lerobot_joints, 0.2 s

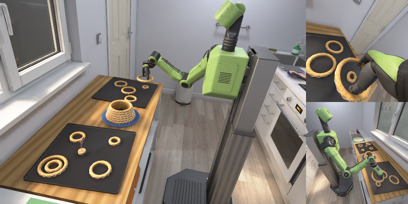R joints 26 29 101 -102 47, 546 -399 117, 1 0 -100, 58 -81 0, 49, tips 14 5 125, 15 94 127, 6 44 74, -10 40 66. Torso joints 721. Base. Camera 209 1074 758, 15 -86 -49, -97 -22 7
{"j1.pos": 25.6, "j2.pos": 29.2, "j3.pos": 101.0, "j4.pos": -102.3, "j5.pos": 47.5, "grip.pos": 51, "thumb_x.pos": 13.9, "thumb_y.pos": 5.0, "thumb_z.pos": 124.7, "index_x.pos": 14.9, "index_y.pos": 93.8, "index_z.pos": 127.0, "middle_x.pos": 6.4, "middle_y.pos": 43.6, "middle_z.pos": 74.4, "ring_x.pos": -10.1, "ring_y.pos": 40.4, "ring_z.pos": 66.2, "t1.pos": 720.7, "forward.pos": 0.0, "left.pos": 0.0, "turn_left.pos": 0.0}

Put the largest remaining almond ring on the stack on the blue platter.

{"j1.pos": 25.9, "j2.pos": 28.2, "j3.pos": 105.5, "j4.pos": -105.5, "j5.pos": 44.7, "grip.pos": 68, "thumb_x.pos": 14.1, "thumb_y.pos": -5.5, "thumb_z.pos": 123.7, "index_x.pos": 14.9, "index_y.pos": 103.0, "index_z.pos": 124.4, "middle_x.pos": 6.6, "middle_y.pos": 43.7, "middle_z.pos": 73.8, "ring_x.pos": -10.4, "ring_y.pos": 40.6, "ring_z.pos": 65.8, "t1.pos": 720.7, "forward.pos": 0.0, "left.pos": 0.0, "turn_left.pos": 0.0}
